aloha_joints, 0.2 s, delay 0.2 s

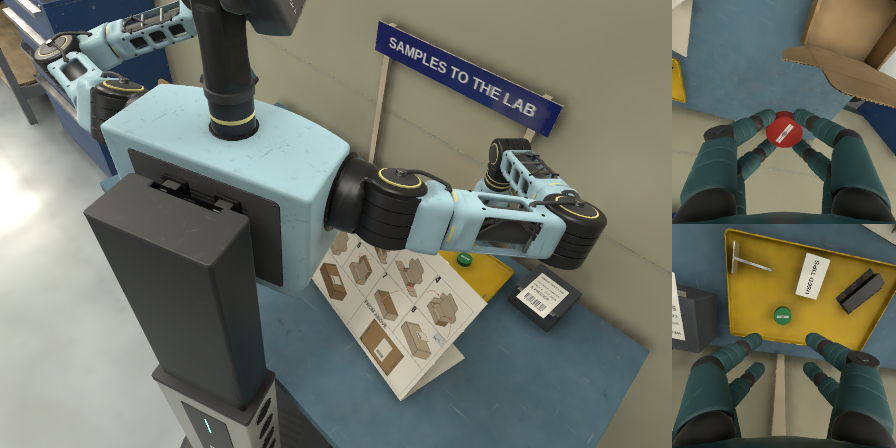R joints 70 69 -87 93 80 -72 -53, 484 -385 165, 7 -1 -100, 20 98 1, 44, tips 19 -30 131, 19 30 131, -19 30 131, -19 -30 131. L joints 66 69 -51 131 81 -100 -34, 420 251 366, 28 0 -96, 0 100 0, 17, tips 19 17 130, 19 -16 131, -19 -16 131, -19 17 130. Torso joints 822. Base. Camera -375 -322 956, 64 24 -73, 41 -91 6
[1.160, 1.210, -0.882, 2.283, 1.414, -1.741, -0.593, 0.15, 0.019, 0.017, 0.130, 0.019, -0.016, 0.131, -0.019, -0.016, 0.131, -0.019, 0.017, 0.130, 1.230, 1.196, -1.523, 1.615, 1.395, -1.249, -0.929, 0.40, 0.019, -0.030, 0.131, 0.019, 0.030, 0.131, -0.019, 0.030, 0.131, -0.019, -0.030, 0.131, 0.822, 0.000, 0.000, 0.000]

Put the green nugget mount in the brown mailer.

[1.163, 1.210, -0.880, 2.283, 1.417, -1.744, -0.593, 0.02, 0.018, 0.011, 0.128, 0.021, -0.007, 0.128, -0.017, -0.006, 0.127, -0.017, 0.008, 0.127, 1.122, 1.035, -1.603, 1.363, 1.423, -1.111, -0.940, 0.40, 0.019, -0.030, 0.131, 0.019, 0.031, 0.131, -0.019, 0.030, 0.131, -0.019, -0.031, 0.131, 0.821, 0.000, 0.000, 0.000]
